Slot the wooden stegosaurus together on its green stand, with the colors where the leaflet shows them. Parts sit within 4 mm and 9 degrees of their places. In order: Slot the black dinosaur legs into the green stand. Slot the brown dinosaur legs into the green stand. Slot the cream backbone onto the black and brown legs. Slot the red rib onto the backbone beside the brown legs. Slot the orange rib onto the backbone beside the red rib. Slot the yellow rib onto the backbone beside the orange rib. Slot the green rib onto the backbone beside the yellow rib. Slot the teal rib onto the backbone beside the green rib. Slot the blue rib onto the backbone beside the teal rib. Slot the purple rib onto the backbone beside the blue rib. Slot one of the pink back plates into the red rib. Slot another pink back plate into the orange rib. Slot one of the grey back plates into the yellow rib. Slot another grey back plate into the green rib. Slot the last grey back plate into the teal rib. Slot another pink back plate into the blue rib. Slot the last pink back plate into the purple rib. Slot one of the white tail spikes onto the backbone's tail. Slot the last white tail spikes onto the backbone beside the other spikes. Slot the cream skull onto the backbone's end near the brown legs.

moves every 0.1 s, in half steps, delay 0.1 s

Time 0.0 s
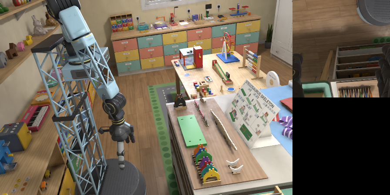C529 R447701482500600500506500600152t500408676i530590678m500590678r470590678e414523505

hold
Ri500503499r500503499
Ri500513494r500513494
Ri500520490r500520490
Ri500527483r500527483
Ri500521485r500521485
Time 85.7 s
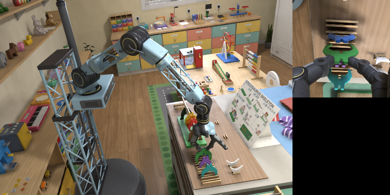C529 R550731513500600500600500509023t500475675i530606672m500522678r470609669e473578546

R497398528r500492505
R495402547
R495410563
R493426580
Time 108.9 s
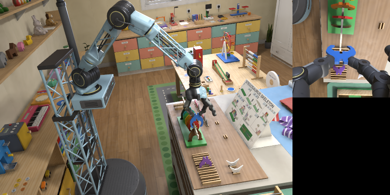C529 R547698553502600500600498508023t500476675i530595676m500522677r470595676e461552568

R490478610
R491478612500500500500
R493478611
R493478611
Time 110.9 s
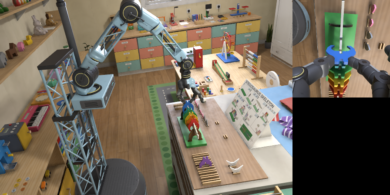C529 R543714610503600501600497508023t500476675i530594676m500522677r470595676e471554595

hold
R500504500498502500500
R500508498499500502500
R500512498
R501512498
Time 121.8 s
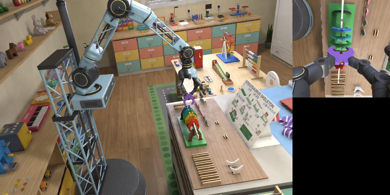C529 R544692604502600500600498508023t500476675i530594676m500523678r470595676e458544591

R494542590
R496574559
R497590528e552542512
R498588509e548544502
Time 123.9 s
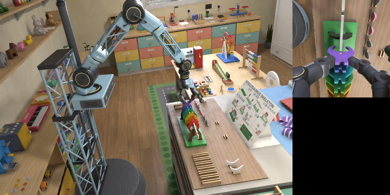C529 R543720618503600501600497508023t500476675i530594676m500523678r470595676e474557599

R500510500
R500510500
R500510500
R500510500
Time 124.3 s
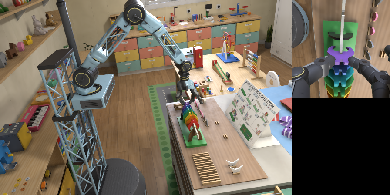C529 R543722618503600501600497508023t500476675i530594676m500523678r470595676e475558599

R500512500
R500512500
R500512500
R500508500
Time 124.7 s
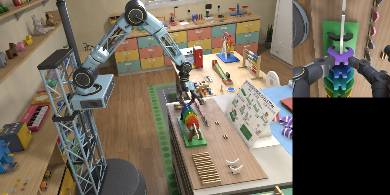C529 R543724618503600501600497508023t500476675i530594676m500523678r470595676e477559600

R500504498
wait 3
Rt500507498m500488496
Rt500501500m500499500
Rt500499500m500501500
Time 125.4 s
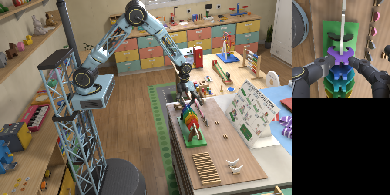C529 R543725618503600501600496508024t500476675i530594676m500523678r470595676e477560600

hold
Rt500499500
Rt500499500m500501500
Rt500496500i500504498m500503500r500504498
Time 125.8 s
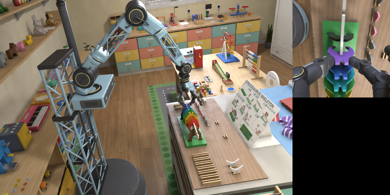C529 R543725618503600501600497508028t500474676i530594676m500525678r470595676e477560599

hold
Ri500505498r500505498
Ri500513493r500514492
R500486500t500497500i500515491m500502500r500519488
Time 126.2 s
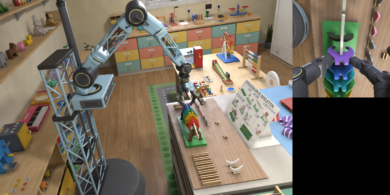C529 R543725618503600501600497508033t500471676i530601673m500528678r470602673e477560599

R500460500t500496500i500516490m500503500r500518488
R514444507502500500500t500503500i500518488m500497500r500515489
R542452518508498498500m500495500r500509493e491494471
R574480531516498496500t500498500m500502500
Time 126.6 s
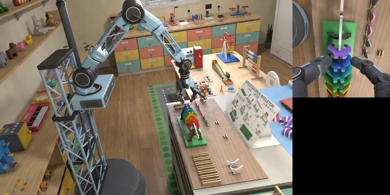C529 R546716620505600502600495508032t500471676i530622659m500527678r470623659e473556597

R592514537519498495500m500504500
R597538540521498495500
R593558541521498495500
R578578532519500493500t500504500m500496500
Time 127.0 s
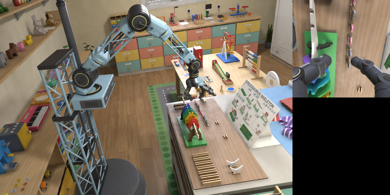C529 R565722627507599515599492509040t500467676i530624657m500530678r470624657e484570590

R555596521513500495500t500507500m500495500
R530602513507500496500t500505500m500495500
R512596507t500505500m500495500
R502580501t500504500m500495500
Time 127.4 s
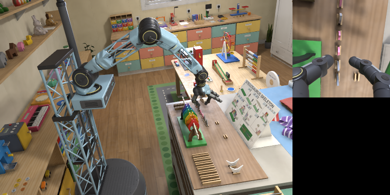C529 R572741630508597521599490508028t500473676i530624657m500525678r470624657e494587587

R498556500501500498500t500501500m500497499
R498532500t500506498i500496503m500491497r500496503
R500514500t500502500i500501500m500498500r500501500
Rt500503499i500499501m500495499r500500501
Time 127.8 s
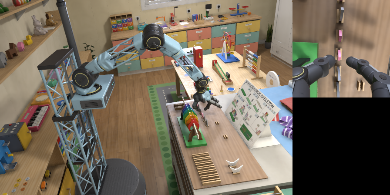C529 R572749631509597522599489508017t500478675i530622659m500518677r470622659e497592587

Rt500498501i500502498m500503502r500503498
Rt500501500i500501500m500498500r500500499
R500502498t500500501m500503501r500500499
R500518500t500500501r500501499
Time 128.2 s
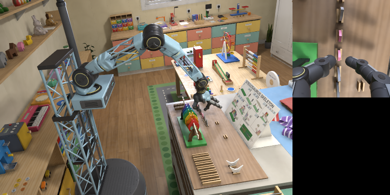C529 R572749631509597522599489508017t500478675i530625657m500518678r470623658e497593587

R502538501
R500544502
R500534500
R500516498
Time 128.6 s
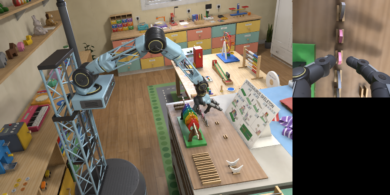C529 R573756631509597522599489508020t500477676i530624657m500520678r470625657e500598588

R500506500
hold
Rt500502500m500499500
Rt500505500m500495500
Rt500506500
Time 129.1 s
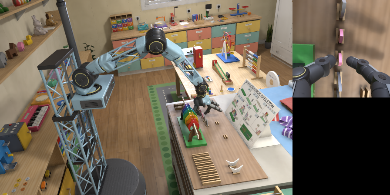C529 R573757631509597522599489508018t500478676i530624657m500520678r470625657e500599588

Rt500506500m500495500
Rt500506500m500495500
Rt500506500m500495500
Rt500506500m500495500
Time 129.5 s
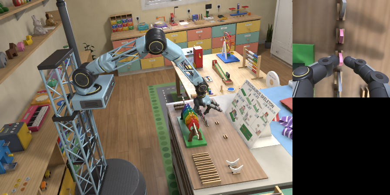C529 R573757631509597522599489508005t500485676i530624657m500514678r470625657e500599588

Rt500504498m500494498
Rt500514493i500495504m500477489r500495505
Rt500524486i500493506m500462477r500493506
R500498500t500528483i500492506m500458471r500493506
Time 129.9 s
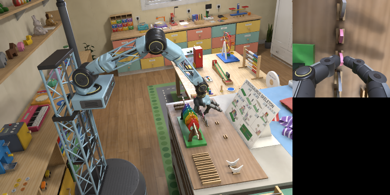C529 R573757631509597522599489508000t500488676i530622659m500511678r470623659e500599588

R500480500i500492506m500458472r500492506
R500456498t500528484i500492506r500492506
R495428489i500492505r500492506
R489410474i500492505r500492505
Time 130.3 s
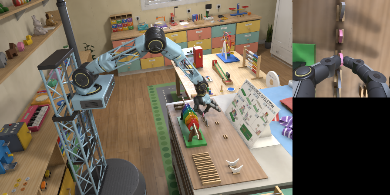C529 R572752631509597522599489508000t500489675i530612667m500511677r470613667e497593587

R480410452i500492505r500492505e456428455
R470418431i500492505r500493504e450434440
R464432416i500492505r500493504
R463438408500500500500
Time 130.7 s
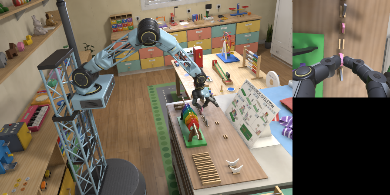C529 R568734620510597521599488508000t500489675i530602673m500511677r470604672e487579577

R460442407
R460442405i500499500r500497501
R460444405
R462442406
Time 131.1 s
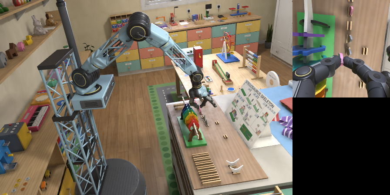C529 R560722601511597521599487508000t500489675i530598676m500511677r470598675e476568565

R460444407i500498501r500497501
R460442407
R460444407500502502500
R463448410
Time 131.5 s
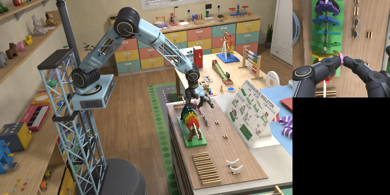C529 R552711583511597521599487508000t500489675i530596676m500511677r470595676e462560556

R470480429
R480516452
R492536475
R498534490500500500500
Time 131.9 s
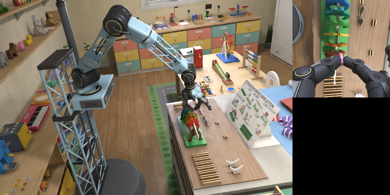C529 R546709570510597522599488507000t500489675i530596676m500511677r470595676e458559550

R500518498
hold
hold
hold
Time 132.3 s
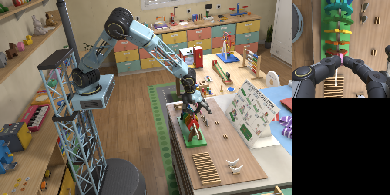C529 R546712569510597522599488507000t500489675i530596676m500511677r470595676e459561549

R498502500
R498508500
R499510502499500502500
R499512502
R500510502
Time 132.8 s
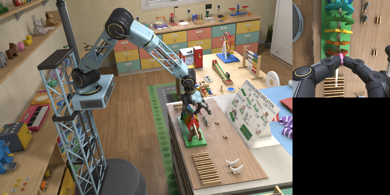C529 R546713569510597521599489507000t500489675i530596676m500511677r470595676e460561550

R498510499e501508487
R500510498e501508487
R500510500e502508493
R500510502e506506499
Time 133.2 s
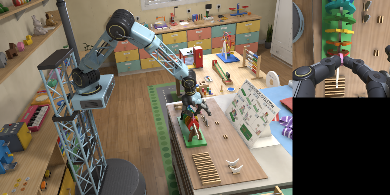C529 R546716569509597521599489507000t500489675i530596676m500511677r470595676e461563548

R500510502e504504499
R500510498e506506499
R500510500e506506499
R500510500e504506499
